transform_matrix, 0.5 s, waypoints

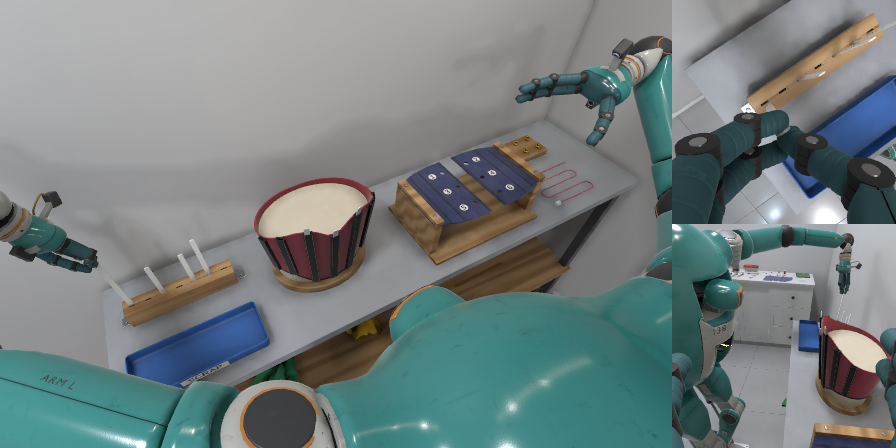R 400 -346 413, -22 96 -16, 97 24 10, 126, tips 0 -75 146, 12 74 147, -12 74 147. L 513 537 229, 12 -25 -96, -46 -87 16, 0, tips 0 4 144, 12 -5 146, -12 -4 144. Base. Camera -42 191 804, 64 -17 -75, -31 -95 -4
right matrix: -0.136 0.965 -0.224 0.400 0.132 0.241 0.961 -0.346 0.982 0.101 -0.160 0.413; gripper: 0.126; thumb: 0.000 -0.075 0.146; index: 0.012 0.074 0.147; middle: -0.012 0.074 0.147
left matrix: 0.881 -0.456 0.125 0.513 -0.418 -0.875 -0.245 0.537 0.221 0.164 -0.961 0.229; gripper: 0.000; thumb: 0.000 0.004 0.144; index: 0.012 -0.005 0.146; middle: -0.012 -0.004 0.144
base: 0.000 0.000 0.000

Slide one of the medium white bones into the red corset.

right matrix: -0.136 0.965 -0.223 0.400 0.132 0.241 0.961 -0.346 0.982 0.101 -0.160 0.413
left matrix: 0.907 -0.389 0.159 0.483 -0.348 -0.907 -0.235 0.458 0.236 0.158 -0.959 0.306; gripper: 0.001; thumb: 0.000 -0.004 0.139; index: 0.012 0.004 0.142; middle: -0.012 0.001 0.142
